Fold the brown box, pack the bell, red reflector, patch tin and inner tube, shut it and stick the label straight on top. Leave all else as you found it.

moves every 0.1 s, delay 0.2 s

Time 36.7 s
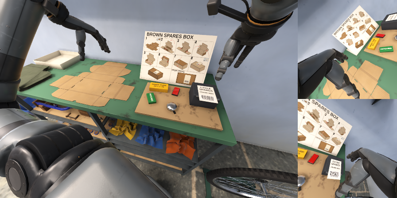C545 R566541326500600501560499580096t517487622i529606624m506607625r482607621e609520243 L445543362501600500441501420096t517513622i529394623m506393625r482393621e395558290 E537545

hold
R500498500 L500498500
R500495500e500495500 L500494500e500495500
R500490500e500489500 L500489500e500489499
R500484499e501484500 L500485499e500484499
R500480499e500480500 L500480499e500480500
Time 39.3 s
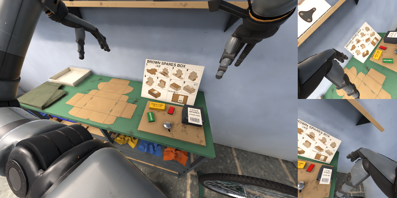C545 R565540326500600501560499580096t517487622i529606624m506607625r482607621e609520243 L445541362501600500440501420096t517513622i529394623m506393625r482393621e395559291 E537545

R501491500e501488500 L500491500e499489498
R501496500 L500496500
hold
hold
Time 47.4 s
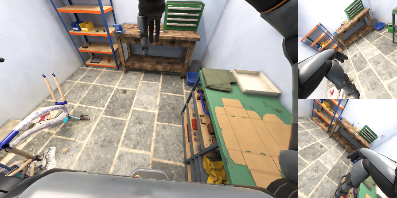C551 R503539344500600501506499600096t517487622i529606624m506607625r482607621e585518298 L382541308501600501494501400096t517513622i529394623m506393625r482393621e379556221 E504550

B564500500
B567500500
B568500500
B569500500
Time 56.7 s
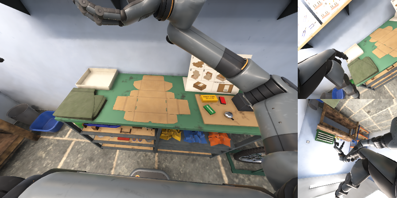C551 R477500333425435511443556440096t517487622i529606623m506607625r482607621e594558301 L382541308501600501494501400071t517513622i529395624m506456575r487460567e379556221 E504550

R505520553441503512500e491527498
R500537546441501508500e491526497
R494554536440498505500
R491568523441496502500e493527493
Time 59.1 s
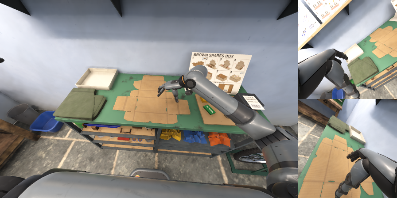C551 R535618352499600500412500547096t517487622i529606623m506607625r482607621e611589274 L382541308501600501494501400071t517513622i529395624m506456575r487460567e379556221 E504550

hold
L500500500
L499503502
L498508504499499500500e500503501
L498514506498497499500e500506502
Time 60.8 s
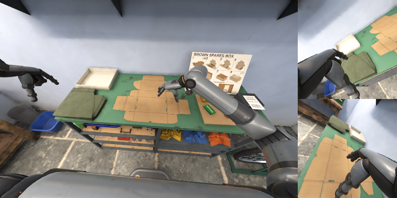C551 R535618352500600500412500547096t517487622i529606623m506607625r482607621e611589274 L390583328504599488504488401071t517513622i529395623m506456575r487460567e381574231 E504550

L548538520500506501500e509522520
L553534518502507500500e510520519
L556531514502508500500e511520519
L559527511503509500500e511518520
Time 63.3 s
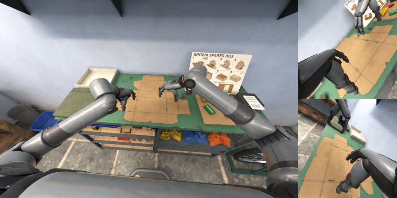C551 R535618352501600500412500548076t517501624i528592625m506594625r483594621e611589274 L474618340500600500460500408049t517500624i527413622m506456575r487460567e397598263 E504550

Rt500504500i500498500m500499500r500497500 Lt500489486i500504494
Rt500507500i500496500m500498500r500497500 Lt500494496i500501499m500500499
Rt500501500i500499500m500499500 Lt500494503i499509497m500500497r500500498
Rm500498500 Lt500499497i500500499m500500499r500499500
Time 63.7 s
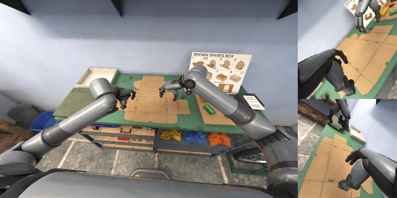C551 R535618352500600500412500548065t517507624i527587625m506589625r484588621e611589274 L474618340500600500460500408032t517487612i527422610m506456575r487460567e397598263 E504550

R496503505502496499500m500498500 L505507497501494500500t500497496i500503499
R488508512504491499500 L513518493502486500500t500501495i500496501m500500502r500500501
R480514518507486498500 L521527489504478500500m500500501
R474518524509482497500 L526533486505473500500
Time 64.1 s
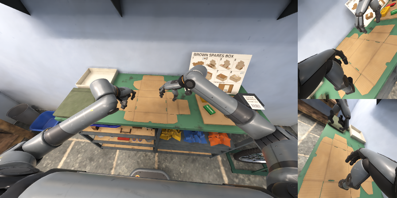C551 R533619354501600502410500544062t517508624i527586625m506587625r484587621e609589277 L475620339500600501466501406025t517483609i526426608m506456574r487459566e400601262 E504550

R474522524509482497500 L529536485506471499500i500499500
R477526521508486498500 L529537484506470500500
R483529515505491499500 L527535485505473500500
R489530509 L524532488505477500500
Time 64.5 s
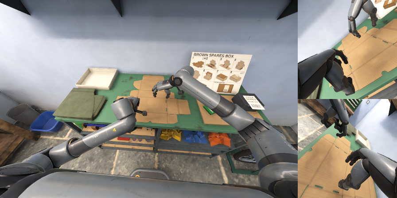C551 R524626362503599512403500524062t517508624i527586625m506586625r484587621e601590284 L485633334499600507500507400028t517484608i527423609m506456575r487460567e411612260 E504550

R494531505 L517529493503484500500e527511498
R497533502 L509527499501492500500
R499527501 L502521503
R499520500501500500500 L499514503500500500500
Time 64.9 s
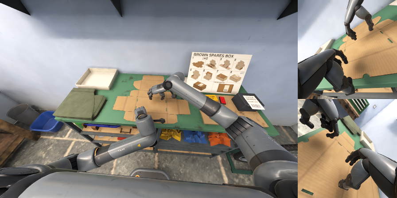C551 R518642368503599517401501516062t517508624i527586625m506586625r484587621e592594287 L495649329495599513535514407028t517484608i527423609m506456575r487460567e428621258 E504550

R499512499 L499507501
L500503500
hold
hold
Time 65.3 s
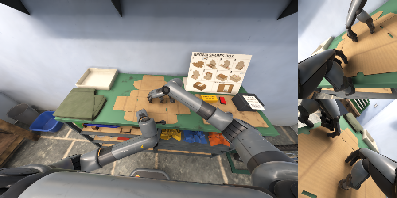C551 R518648368503598518401500516061t517508624i527585625m506586625r484587621e591596286 L496654330495599513536514408028t517484608i527423609m506456575r487460567e428621258 E504550

R500504499
R501507499i500502500
R501510499
R501512499
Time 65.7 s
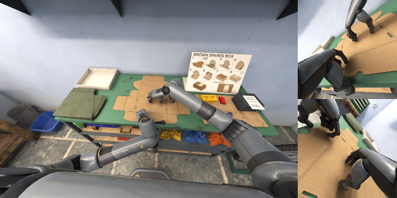C551 R518649368502598518401499516061t517508624i527585625m506586625r484587621e591596286 L496654330495599513536514408028t517484608i527423609m506456575r487460567e428621258 E504550

R501515499 Lt500501500
R501516499
R501518499i500504501
hold
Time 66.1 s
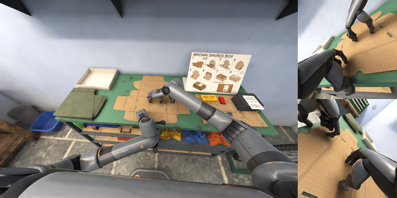C550 R517649369501598519401498516062t517507624i527584624m506586625r484587621e591597286 L496654331495599513536514408028t517484608i527423609m506456575r487460567e428621259 E504550

hold
Rt500501500i501506501
R502520499 L500503503
Ri501507500 L500506503
Ri501508500 L499502503t500499500
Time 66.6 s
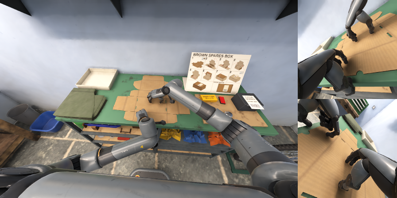C550 R517649369500598519401497516062t517506623i527583625m506586625r484587621e591597287 L496654331495599513536514408029t517485608i527423609m506456575r487460567e428621259 E504550

Ri501508500 L499501503
Ri501508500
Rt500501500i501509500
Lt500501500
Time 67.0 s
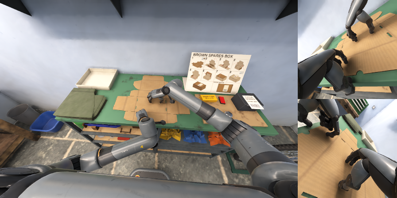C550 R517649369500598519401497516062t517507623i527584625m506586625r484587621e591597287 L496654331495599513536514408027t517484608i527423609m506456575r487460567e428621259 E504550

Ri501510500
Rt500501501 L500502504
Ri501510500 L499501508
L499501512
Ri501511500 L500501512
L500501509
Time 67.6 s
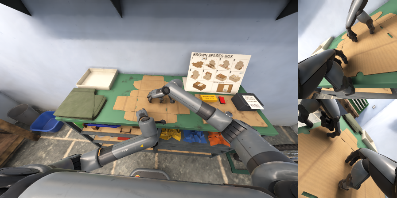C550 R517649369501598519401498516061t517508624i527584625m506586625r484587621e591597287 L495654332495599513536514408028t517485608i527423609m506456575r487460567e428621260 E504550

Lt501499500
Ri501511500
Lt502497499
Rt500499500i501512500 Lt503497499
Rt500499499i501512499 L499502506
L499499507t503497499
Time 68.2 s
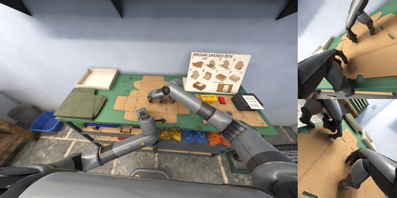C550 R518649370501598519401498516061t517508624i527585625m506586625r484587621e591597287 L496654334495599513535514407030t516486608i527423609m506456575r487460567e428621261 E504550

Ri501513499 L499496508t503496499
L499494509t503496498
Rt501498500 L499493510t504495498
L500491511t504495497
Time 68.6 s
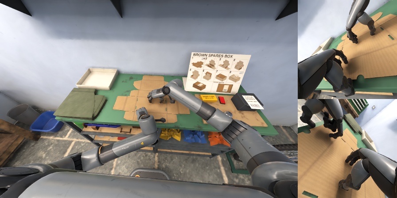C550 R518649370500598519401497516061t517508623i527585625m506586625r484587621e591597287 L495653334495599513535514407030t516486609i527423609m506456575r487460567e428621261 E504550

R500521499 L500490512
Rt502499501 L501490509t500499499
Ri501506499 L500488509t498502501
Ri500505499 L500488512t498503501
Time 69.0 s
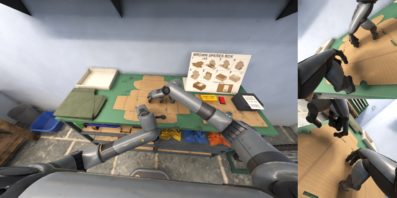C550 R517649369500598519401497515065t516507623i528591625m506586625r484587621e591597287 L496648336495599513536514408025t520481606i527423609m506456575r487460567e430621262 E504550

Ri500504500 L500488515e504497512
Ri500503500 L500488518e504496514
Ri500503500 L501489521e506496514
Rt502501500i500501500 L502492524e507495515
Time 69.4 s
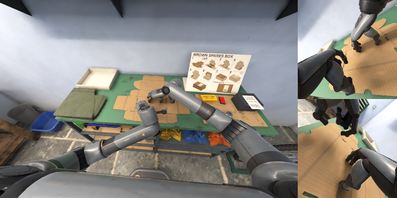C550 R517649369501598519401498516065t516507624i528590624m506586625r484587621e591597287 L496641341495599513536514408028t518484608i527423609m506456575r487460567e432619268 E504550

Rt501506500i500497501m500498500 L501493526500501500500
Rt501509500i500494501m500497500 L499495523500505500500
Rm500498500 L495499521500510500500
Rt501507500 L491505523500516500500
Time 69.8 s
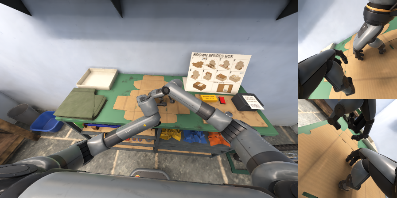C550 R517649369501598519401498516065t516507623i528590624m506585625r484587621e591597287 L496638349495599513534514407028t518484608i527423609m506456575r487460567e434618273 E504550

Rt501505501i500495501m500501500 L488510526499520500500
Rt501504500 L487512527499521500500
Rt501504500i500496500 L488511525500518499500
L491509519500513499500
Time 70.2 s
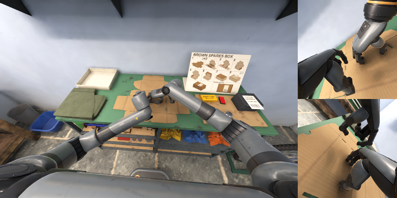C550 R517649369501598519401498516064t516506624i527589625m506584625r484587621e591597287 L493639359498599513510514401028t518484608i527423609m506456575r487460567e427614275 E504550

Rt501506500 L494507513500507500500
Rt501505501 L497505508500503500500
Rt501504501m500501500
Ri500497501
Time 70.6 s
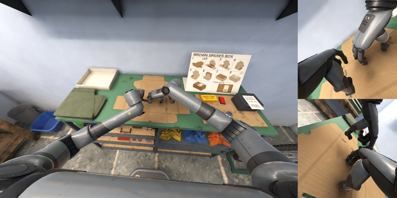C550 R517649369501598519401498516065t516506623i527589624m506585625r484587621e591597287 L489642365501599514494514401028t518484608i527423609m506456575r487460567e420611275 E504550

Rt501503500
Rt501505500i500496501
Rt501508500i500495501m500499500
L500503504
Rt501507500 L500505506
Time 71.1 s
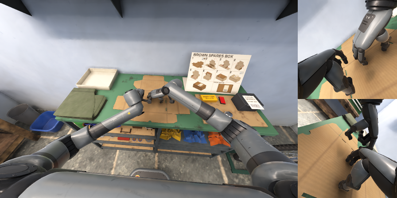C550 R517649369501598519401498516065t516506623i527589624m506585625r484587621e591597287 L489642365501599514494514401028t518484608i527423609m506456575r487460567e419611275 E504550

Rt501505501i500496501 L501505506
Rt501504501m500501500
Ri500497501
Rt501505500i500496501
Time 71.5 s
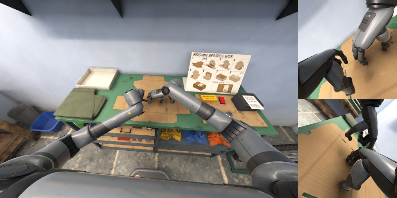C550 R517649369501598519401498516065t516506624i527589624m506585625r484587621e591597287 L489642365501599514494514401028t518484608i527423609m506456575r487460567e420611276 E504550

Rt501509500i500494501m500499500
Rt502513499i499492500m500497499 L500494503e497496504
L500479503
Rt502512500m500499500 L500473499500498500500
Rt502508500i499493500 L502478491499495500500
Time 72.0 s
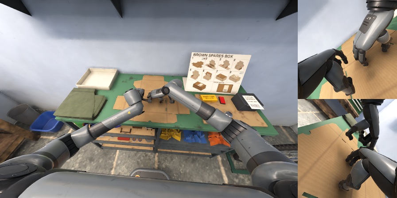C550 R517649369501598519401498516063t515507623i527590624m506583624r484587621e591597287 L489638365501599514494514401028t518484608i527423609m506456575r487460567e419609277 E504550

Rt502505501m500502501 L505487478499491500500
Rt502504500i500495501 L508495462499484500500
Rt502503500 L510500450499480500500e517517484
Rt502503500i500496501m500501500 L511502447499479500500e520517484
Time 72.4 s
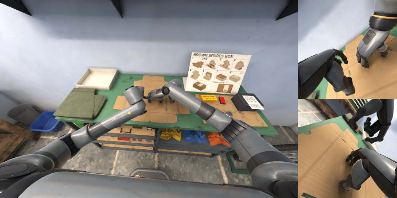C550 R517649369501598519401498516063t515507623i527589624m506584625r484587621e591597287 L491630354499599514508514401028t518484608i527423609m506456575r487460567e422613274 E504550

Rt502502501 L509507455499481500500e519515484
Ri500497501 L506515469499487501500
L503528482499493501500
Rt501501500 L502543491
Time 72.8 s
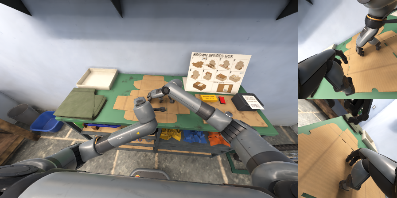C550 R517649369501598519401498516063t515507624i527589624m506585625r484587621e591597287 L495633334496599514534514407028t518484608i527423609m506456575r487460567e429619267 E504550

Rt502502500i500497501 L501545498499499500500
Rt502504500i500496501 L500538503e495501493
Rt502503500 L500527506
L500517506
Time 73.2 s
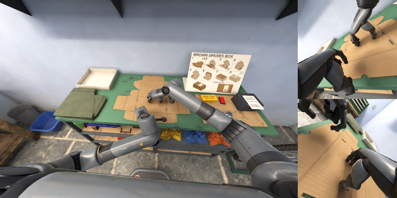C550 R517649369501598519401498516063t515507623i527589624m506585625r484587621e591597287 L495649331495599513536514408028t518484608i527423609m506456575r487460567e427620262 E504550

Rt501502500i500497500 L501510505
hold
Rt501501501
L500501503
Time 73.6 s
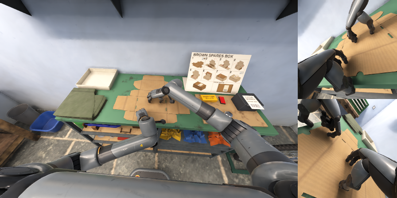C550 R517649369501598519401498516063t515507623i527589624m506585625r484587621e591597287 L496654332495599513536514408028t518484608i527423609m506456575r487460567e427620261 E504550

hold
Rm500501500
Rt502502500
Rt502504500i500496501m500499500 L500501503
Rt502505500i500495501
hold
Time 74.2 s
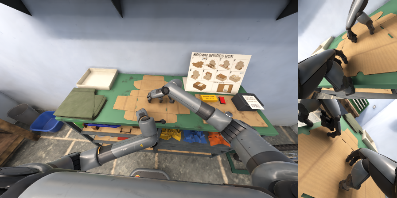C550 R517649369501598519401498516064t515507624i527588624m506586625r484587621e591597287 L496654332495599513536514408028t518484608i527423609m506456575r487460567e427620261 E504550

Rt502503500i500496501
Rm500501500
Rt502502500
Ri500497501 L500504503
Rt501501501 L500507503
L500508503
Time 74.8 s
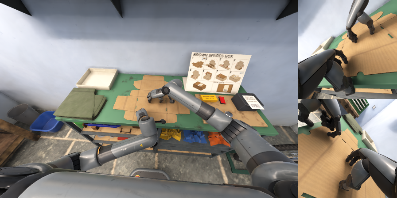C550 R517649369501598519401498516063t515507623i527589624m506585625r484587621e591597287 L495653332495599513536514408028t518484608i527423609m506456575r487460567e427620261 E504550

L500502503
Rt502501500
hold
hold
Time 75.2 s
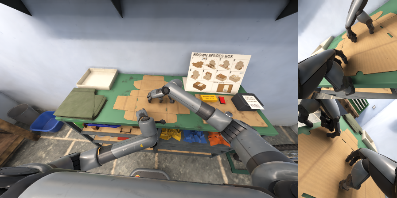C550 R517649369501598519401498516063t515507624i527588625m506586625r484587621e591597287 L495654332495599513536514408028t517484607i527423609m506456575r487460567e427620261 E504550

hold
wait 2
L501502506
L502501509500500501500
L501501510
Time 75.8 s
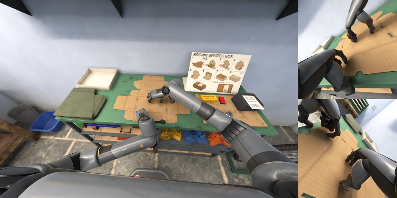C550 R517649369500598519401497516063t515507623i527588625m506586625r484587621e591597287 L495654332495599513536514408028t517484607i527423609m506456575r487460567e427620261 E504550

L500502509
hold
Lt501499500
hold
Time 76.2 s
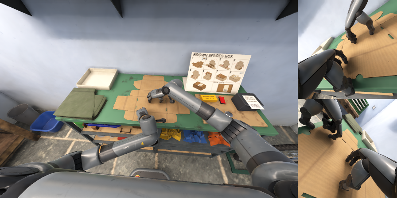C550 R517649370500598519401497516063t515507623i527589625m506586625r484587621e591597287 L496654334495599513536514408030t516486608i527423609m506456575r487460567e428620263 E504550

R504522499 Lt501498500
hold
L500501507
L500499509t502497499
L499496509
L499494510t503496498
L500492511
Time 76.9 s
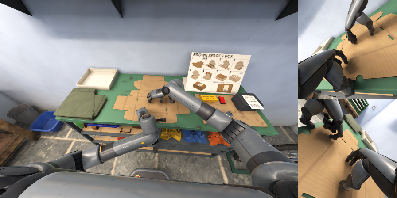C550 R517649370500598519401497516063t515507623i527589625m506586625r484587621e591597287 L496653334495599513536514408030t516487609i527423609m506456575r487460567e429620263 E504550

L500490512t504494497
L500489513
Rt502500500 L500488515t505493496
Ri500497500 L501486518
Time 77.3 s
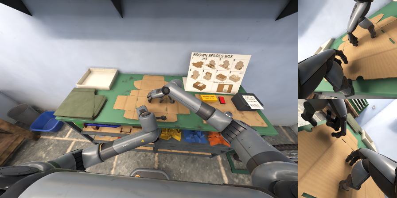C550 R517649370501598520401497516063t515508623i527589625m506586625r484587621e591597287 L496649336494599513535514407031t515487609i527423609m506456575r487460567e429620265 E504550

L501487518t502497498
R504522498 L501488517t498503501e504496513
L501489518
L501490523t498503501
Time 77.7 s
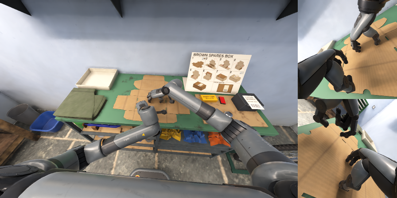C550 R517649369501598519401497516064t515507623i527588624m506586625r484587621e591597286 L496643341495599513536514408024t520481606i527423609m506456575r487460567e431619267 E504550

L502494525499501500500
L499497525499506500500
L495501524500512500500
L491506525500518500500
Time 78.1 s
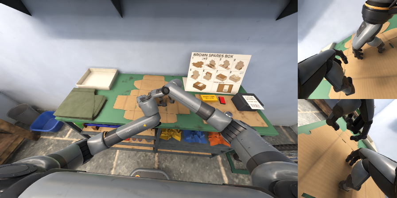C550 R517649370501598519401498516064t515507623i527588624m506586625r484587621e591597287 L497639349495599513534514407028t517484607i527423609m506456575r487460567e433617273 E504550

L488510526500521500500e471487503
L487512526500520500500e471486503
L488511524500517499500
L492508518500511499500
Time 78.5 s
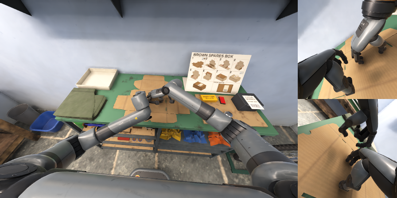C550 R517649370501598519401498516064t515507623i527588624m506586625r484587621e591597287 L492641361498599514505514401028t517484607i527423609m506456575r487460567e422611276 E504550

L495506511500506500500
L498504506500503500500
L500503504
hold
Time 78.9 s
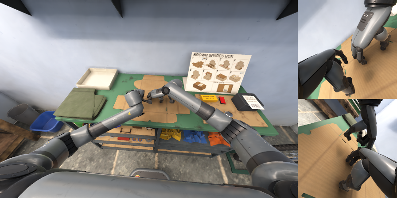C550 R517649370501598519401498516064t515507623i527588624m506586625r484587621e591597287 L489643365500599514494514401028t517484607i527423609m506456575r487460567e418609277 E504550

hold
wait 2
L500487502
L500473500499499500500
L502474493499496500500
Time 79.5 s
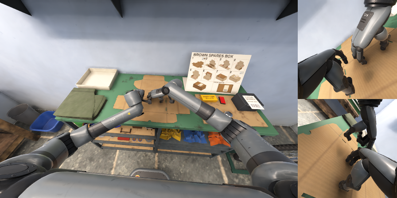C550 R517649370501598519401498516064t515507623i527588624m506586625r484587621e591597287 L489643365500599514494514401028t517484607i527423609m506456575r487460567e418609277 E504550

L504482484500492500500
L507492468500486500500e509510492
L510499454499481500500e515516487
L511503448499479500500e521519484
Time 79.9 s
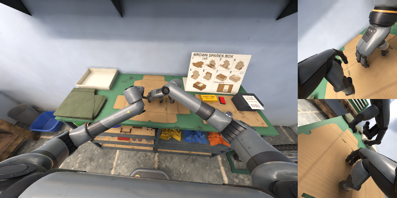C550 R517649370501598519401498516064t515507623i527588624m506586625r484587621e591597287 L490632360500599514500514401028t517484607i527423609m506456575r487460567e419609277 E504550

L511505449499479500500e523518483
L508513463499485501500
L505523479499491501500
L502537489
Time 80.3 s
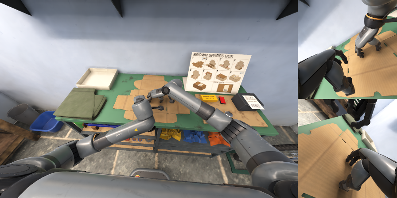C550 R517649370501598519401498516064t515507623i527588624m506586625r484587621e591597287 L494632338497599514529514405028t517484607i527423609m506456575r487460567e426616270 E504550

L501546496
L500540502
L500530505e497500497
L500519506e498499501
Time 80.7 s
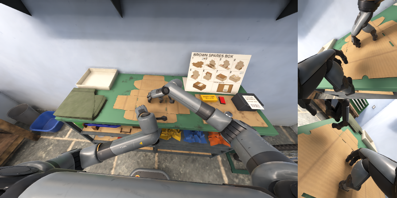C550 R517649370501598519401498516064t515507623i527588624m506586625r484587621e591597287 L496646331494599513536514408028t517484607i527423609m506456575r487460567e427620264 E504550

L501511505
L500506504
hold
hold
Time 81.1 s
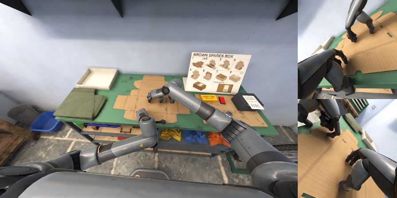C550 R517649370501598519401498516064t515507623i527588624m506586625r484587621e591597287 L496654332495599513536514408028t517484607i527423609m506456575r487460567e427620263 E504550

L500503506
L501502509t501501501
L501501510
L500501509
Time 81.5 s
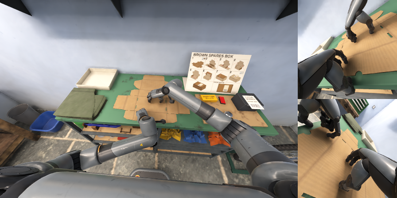C550 R517649370501598519401498516064t515507623i527588624m506586625r484587621e591597287 L496654333495599513536514408028t517484607i527423609m506456575r487460567e427620264 E504550

L500502506
hold
hold
L500502506t500499499
L500502508
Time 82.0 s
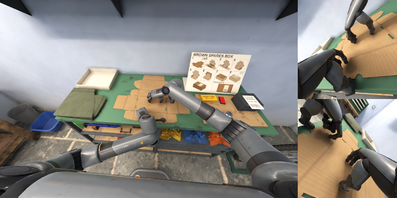C550 R517649370501598519401498516064t515507623i527588624m506586625r484587621e591597287 L496654334495599513536514408029t517485608i527423609m506456575r487460567e428619264 E504550

Lt501498499
hold
Lt502497499
Lt502496499
hold
L500501508t503496498
L500498510t503495498
L500495511
